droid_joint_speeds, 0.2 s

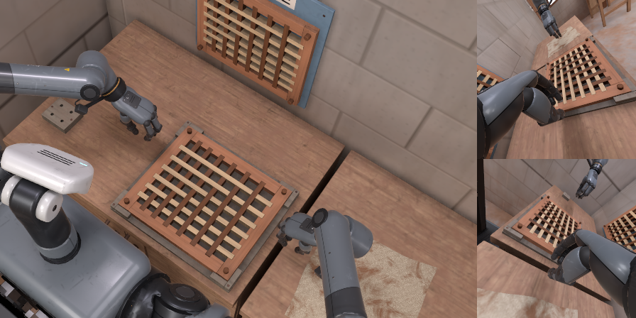R joints 44 97 -59 119 127 -52 -69, 439 -281 989, 0 0 -100, 7 100 0, 19, tips 17 29 124, 25 64 125, 6 64 125, -13 40 67. L joints 23 91 -32 133 104 -45 -32, 441 198 1021, 1 -4 -100, -31 95 -5, 18, tips 16 -30 124, 25 -64 124, 6 -64 124, -13 -41 66. Torso joints 737. Base. Camera -75 -387 2264, 43 24 -87, 59 -81 7

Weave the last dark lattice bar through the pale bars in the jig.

[0.00, 0.00, 0.00, -0.01, 0.00, 0.00, 0.00, 0.80, 0.000, 0.000, 0.000, 0.000, 0.000, 0.000, 0.000, 0.000, 0.000, 0.000, 0.000, 0.000, -0.33, 0.63, 0.37, -0.08, 0.70, 0.12, -0.44, 0.81, 0.000, 0.000, 0.000, 0.000, 0.000, 0.000, 0.000, 0.000, 0.000, 0.000, 0.000, 0.000, 0.000, 0.000, 0.000, 0.00]
